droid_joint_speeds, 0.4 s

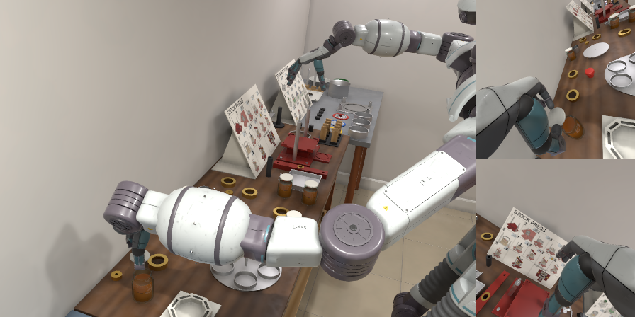R joints 91 89 -71 110 -104 59 -155, 619 -545 338, 0 0 -100, 100 0 0, 119, tips 21 -14 152, 30 130 154, 6 130 155. L joints 69 51 -44 57 95 -72 -63, 799 515 134, 0 0 -100, -58 82 0, 24, tips 24 -27 134, 25 -88 135, 8 -55 79. Torso joints 525. Base. Camera 307 1305 862, 27 -86 -43, -94 -33 7

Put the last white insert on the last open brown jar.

[0.00, 0.00, 0.00, 0.00, 0.00, 0.00, 0.00, 0.00, 0.000, 0.000, 0.000, 0.000, 0.000, 0.000, 0.000, 0.000, 0.000, -0.10, -0.08, 0.02, -0.12, 0.00, 0.07, -0.11, 0.93, 0.000, 0.000, 0.000, 0.000, 0.000, 0.000, 0.000, 0.000, 0.000, 0.000, 0.000, 0.000, 0.000]
